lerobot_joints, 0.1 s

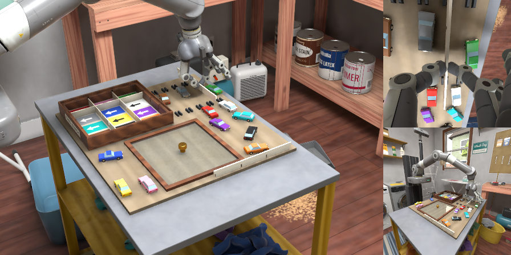R joints -5 62 11 58 -30 63 0, 810 123 70, 11 0 -99, 99 -2 11, 0, tips 0 -12 175, 30 100 174, 0 8 177, -30 99 175. Torso joints 771. Base. Camera -33 -1313 914, 42 74 -52, 86 -51 -4
{"j1.pos": -4.6, "j2.pos": 62.3, "j3.pos": 10.5, "j4.pos": 58.4, "j5.pos": -29.7, "j6.pos": 62.8, "j7.pos": 0.0, "grip.pos": 0, "thumb_x.pos": 0.0, "thumb_y.pos": -12.4, "thumb_z.pos": 174.6, "index_x.pos": 30.3, "index_y.pos": 99.7, "index_z.pos": 174.2, "middle_x.pos": 0.0, "middle_y.pos": 8.4, "middle_z.pos": 177.2, "ring_x.pos": -30.3, "ring_y.pos": 99.1, "ring_z.pos": 174.8, "t1.pos": 771.0, "forward.pos": 0.0, "left.pos": 0.0, "turn_left.pos": 0.0}

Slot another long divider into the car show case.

{"j1.pos": -4.8, "j2.pos": 56.0, "j3.pos": 9.7, "j4.pos": 65.4, "j5.pos": -28.9, "j6.pos": 61.9, "j7.pos": 7.0, "grip.pos": 0, "thumb_x.pos": 0.0, "thumb_y.pos": 3.4, "thumb_z.pos": 166.5, "index_x.pos": 30.3, "index_y.pos": 95.7, "index_z.pos": 176.2, "middle_x.pos": 0.0, "middle_y.pos": -16.9, "middle_z.pos": 162.9, "ring_x.pos": -30.3, "ring_y.pos": 97.1, "ring_z.pos": 175.8, "t1.pos": 770.8, "forward.pos": 0.2, "left.pos": 0.0, "turn_left.pos": 0.0}
